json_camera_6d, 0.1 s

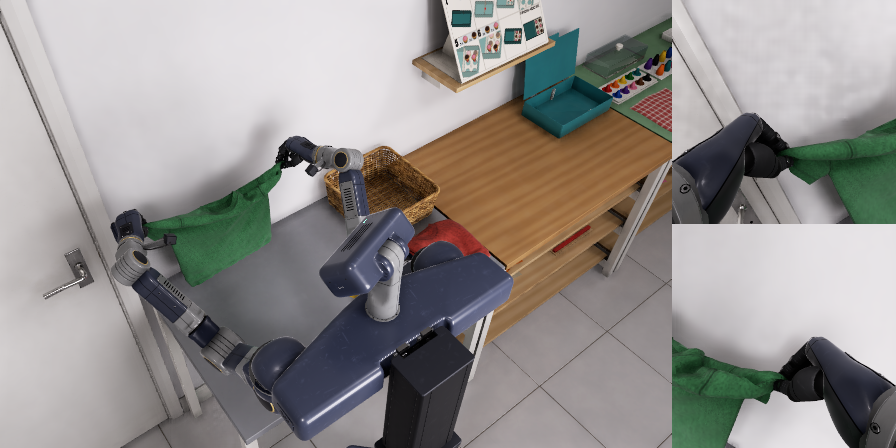R -162 -179 1842, -59 40 70, -56 -83 0, 0, tips 15 39 126, 17 54 126, 4 48 126, -13 47 121, -28 49 109. L -508 6 1665, -1 8 100, 42 91 -7, 0, tips 14 -40 125, 19 -52 126, 4 -51 126, -12 -46 122, -28 -49 109. Base. Camera 2389, 0 -69 -73
{"right": {"position": [-0.162, -0.179, 1.842], "rotation": [-0.582, 0.391, -0.713, -0.558, -0.830, 0.001], "gripper": 0.000, "thumb": [0.015, 0.039, 0.126], "index": [0.017, 0.054, 0.126], "middle": [0.004, 0.048, 0.126], "ring": [-0.013, 0.047, 0.121], "little": [-0.028, 0.049, 0.109]}, "left": {"position": [-0.508, 0.006, 1.665], "rotation": [0.909, -0.415, 0.038, 0.417, 0.907, -0.066], "gripper": 0.000, "thumb": [0.014, -0.040, 0.125], "index": [0.019, -0.052, 0.126], "middle": [0.004, -0.051, 0.126], "ring": [-0.012, -0.046, 0.122], "little": [-0.028, -0.049, 0.109]}, "base": [0.000, 0.000, 0.000]}

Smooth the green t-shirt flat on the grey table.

{"right": {"position": [-0.162, -0.179, 1.842], "rotation": [-0.583, 0.391, -0.713, -0.558, -0.830, 0.001], "gripper": 0.000, "thumb": [0.018, 0.066, 0.114], "index": [0.020, 0.037, 0.120], "middle": [0.005, 0.042, 0.122], "ring": [-0.013, 0.047, 0.122], "little": [-0.028, 0.049, 0.109]}, "left": {"position": [-0.508, 0.006, 1.664], "rotation": [0.909, -0.415, 0.038, 0.417, 0.907, -0.066], "gripper": 0.000, "thumb": [0.017, -0.065, 0.115], "index": [0.019, -0.037, 0.120], "middle": [0.004, -0.044, 0.123], "ring": [-0.012, -0.047, 0.122], "little": [-0.028, -0.050, 0.109]}, "base": [0.000, 0.000, 0.000]}
